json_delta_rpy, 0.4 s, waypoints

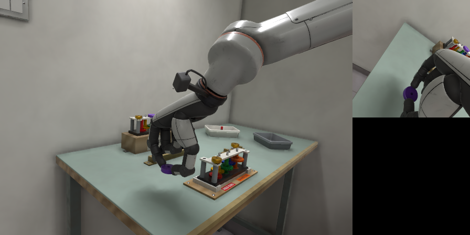R 372 448 862, 0 0 -100, 84 53 0, 14, tips 24 41 155, 25 90 156, 9 62 93, -14 58 84, -30 58 75. Base. Camera -83 515 1065, 97 -16 -17, -15 -99 7

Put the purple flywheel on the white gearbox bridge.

{"arm": {"position": {"x": 40.0, "y": -80.1, "z": 35.4}, "rotation": {"roll": -0.3, "pitch": 0.1, "yaw": 0.0}, "grip": 0.00, "thumb": {"thumb_x": 0.2, "thumb_y": 3.4, "thumb_z": -1.1}, "index": {"index_x": 0.0, "index_y": -3.2, "index_z": -1.1}, "middle": {"middle_x": 0.0, "middle_y": 0.5, "middle_z": -1.0}, "ring": {"ring_x": -1.0, "ring_y": 1.9, "ring_z": -1.4}, "little": {"little_x": 0.2, "little_y": 0.5, "little_z": -1.0}}, "base": {"forward": 0.1, "left": 0.0, "turn_left": 0.0}}
